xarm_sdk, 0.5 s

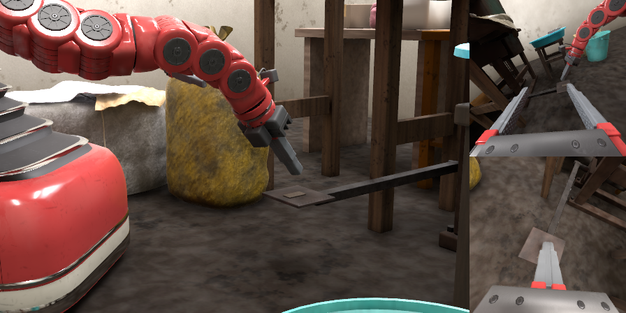R 607 66 224, 41 48 -78, 87 -47 16, 0. L 426 267 372, 79 -58 -20, -61 -74 -27, 80. Camera 686 -1024 491, -17 96 -22, 99 17 -1
right.set_servo_cartesian([607.0, 65.7, 224.0, 168.2, -37.5, 68.7])
right.set_gripper_position(0)
left.set_servo_cartesian([425.8, 267.2, 372.1, -126.1, -70.2, -91.5])
left.set_gripper_position(850)

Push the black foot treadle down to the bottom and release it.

right.set_servo_cartesian([608.9, 67.7, 165.1, 168.3, -38.0, 68.6])
left.set_servo_cartesian([425.9, 267.4, 371.9, -125.9, -70.2, -91.7])
